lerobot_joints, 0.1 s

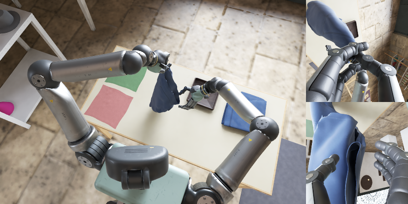R joints 104 25 -126 82 -26 53 -39, 544 -12 336, -35 63 -69, -88 -48 0, 70, tips 0 -45 145, 23 42 146, 0 42 146, -23 42 146. L joints 153 33 -114 111 -64 25 -24, 542 106 660, 50 -18 -85, 81 -24 53, 0, tips 0 5 141, 23 12 141, 0 -8 150, -23 12 141. Torso joints 942. Base. Camera 67 -65 1443, 34 17 -93, 38 -92 -3
{"right_j1.pos": 104.3, "right_j2.pos": 24.9, "right_j3.pos": -126.4, "right_j4.pos": 82.4, "right_j5.pos": -25.9, "right_j6.pos": 53.4, "right_j7.pos": -39.2, "right_grip.pos": 55, "right_thumb_x.pos": 0.0, "right_thumb_y.pos": -45.0, "right_thumb_z.pos": 145.1, "right_index_x.pos": 23.0, "right_index_y.pos": 42.4, "right_index_z.pos": 146.4, "right_middle_x.pos": 0.0, "right_middle_y.pos": 42.4, "right_middle_z.pos": 146.4, "right_ring_x.pos": -23.0, "right_ring_y.pos": 42.4, "right_ring_z.pos": 146.4, "left_j1.pos": 153.3, "left_j2.pos": 33.2, "left_j3.pos": -114.4, "left_j4.pos": 111.1, "left_j5.pos": -63.9, "left_j6.pos": 25.2, "left_j7.pos": -24.4, "left_grip.pos": 0, "left_thumb_x.pos": 0.0, "left_thumb_y.pos": 5.5, "left_thumb_z.pos": 141.3, "left_index_x.pos": 23.0, "left_index_y.pos": 11.5, "left_index_z.pos": 140.6, "left_middle_x.pos": 0.0, "left_middle_y.pos": -8.4, "left_middle_z.pos": 149.6, "left_ring_x.pos": -23.0, "left_ring_y.pos": 11.8, "left_ring_z.pos": 140.8, "t1.pos": 942.3, "forward.pos": 0.0, "left.pos": 0.0, "turn_left.pos": 0.0}

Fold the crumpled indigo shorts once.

{"right_j1.pos": 103.2, "right_j2.pos": 24.2, "right_j3.pos": -126.2, "right_j4.pos": 84.2, "right_j5.pos": -25.4, "right_j6.pos": 50.7, "right_j7.pos": -39.5, "right_grip.pos": 56, "right_thumb_x.pos": 0.0, "right_thumb_y.pos": -45.5, "right_thumb_z.pos": 144.4, "right_index_x.pos": 23.0, "right_index_y.pos": 42.8, "right_index_z.pos": 146.4, "right_middle_x.pos": 0.0, "right_middle_y.pos": 42.8, "right_middle_z.pos": 146.4, "right_ring_x.pos": -23.0, "right_ring_y.pos": 42.8, "right_ring_z.pos": 146.4, "left_j1.pos": 153.3, "left_j2.pos": 33.2, "left_j3.pos": -114.4, "left_j4.pos": 111.1, "left_j5.pos": -63.9, "left_j6.pos": 25.2, "left_j7.pos": -24.4, "left_grip.pos": 0, "left_thumb_x.pos": 0.0, "left_thumb_y.pos": -6.4, "left_thumb_z.pos": 134.1, "left_index_x.pos": 23.0, "left_index_y.pos": 11.5, "left_index_z.pos": 141.1, "left_middle_x.pos": 0.0, "left_middle_y.pos": 12.7, "left_middle_z.pos": 139.5, "left_ring_x.pos": -23.0, "left_ring_y.pos": 11.0, "left_ring_z.pos": 140.8, "t1.pos": 942.4, "forward.pos": 0.0, "left.pos": -0.2, "turn_left.pos": 0.0}
